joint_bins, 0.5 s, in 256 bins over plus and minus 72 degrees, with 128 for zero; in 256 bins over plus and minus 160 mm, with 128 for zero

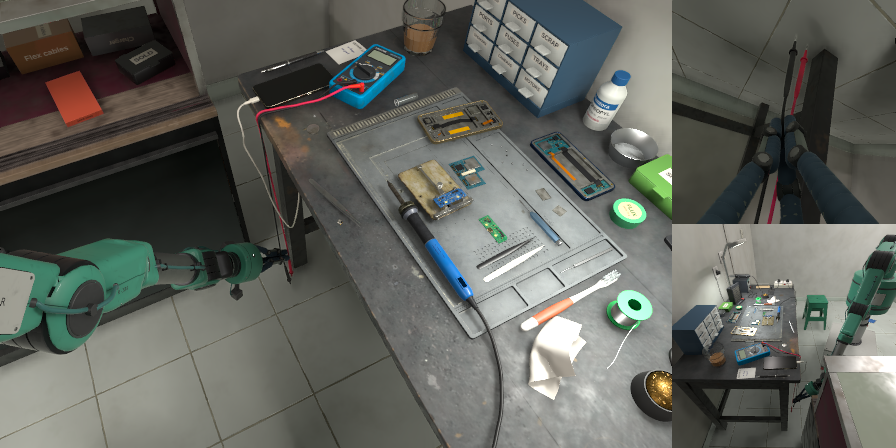R joints 14 101 46 3 -116 30 84, 836 -333 240, 50 -58 -64, 2 75 -66, 5. Torso joints 110. Camera 107 -440 1395, 58 -3 -81, -5 -100 0

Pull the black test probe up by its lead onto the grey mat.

125 98 145 155 115 135 140 0 130
